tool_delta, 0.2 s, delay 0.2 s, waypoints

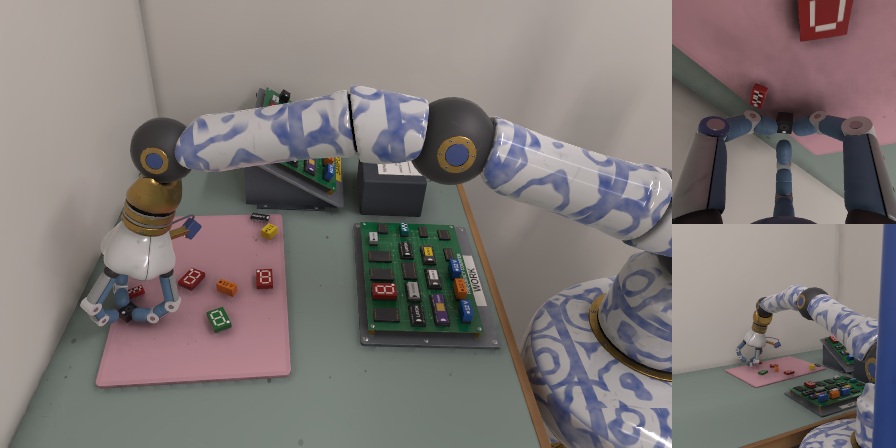R -255 574 494, -31 94 -18, 45 -2 -89, 21, tips 0 -17 133, 15 10 132, -18 10 133. Base. Camera 594, 4 63 78, 100 -6 0

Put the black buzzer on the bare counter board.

R493500481500500501496t500502499i498497498m500500500 B500500500
